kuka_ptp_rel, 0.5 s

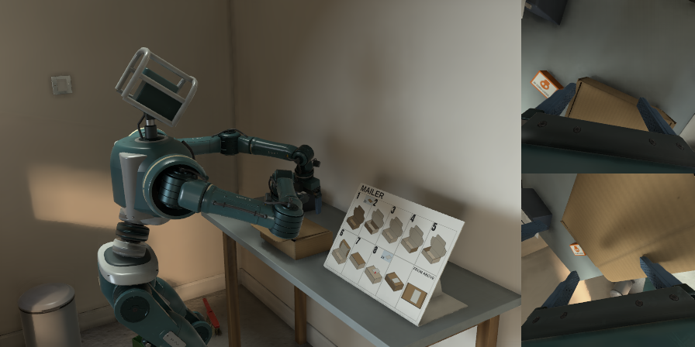R joints 71 34 -79 107 -97 60 87, 436 15 123, 8 58 -81, -27 -77 -58, 109. L joints 89 8 -94 61 -102 90 72, 588 68 121, 15 19 -97, 33 -93 -13, 110. Torso joints 356. Base. Camera -238 -1634 811, 34 90 -29, 93 -36 -3

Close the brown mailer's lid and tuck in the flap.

R: PTP_REL {A1 -0.04, A2 0.00, A3 -0.02, A4 -0.07, A5 0.02, A6 -0.05, A7 -0.09}
R: GRIP(109.5)
L: PTP_REL {A1 -0.40, A2 -1.43, A3 -0.08, A4 -2.17, A5 -0.17, A6 -0.40, A7 -0.64}
